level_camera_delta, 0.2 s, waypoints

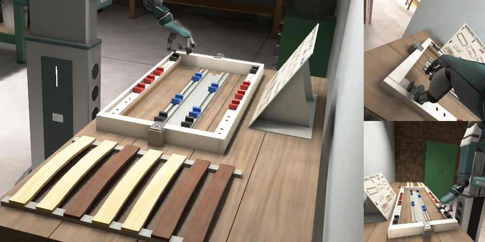R 38 587 2012, 5 100 2, 96 -4 -27, 24, tips 17 21 107, 15 77 112, 7 44 74. Base. Camera 649, 3 40 92, 100 -7 0

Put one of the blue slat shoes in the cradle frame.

R553506493502501497498t500500500i501497496m500500500 B500500500
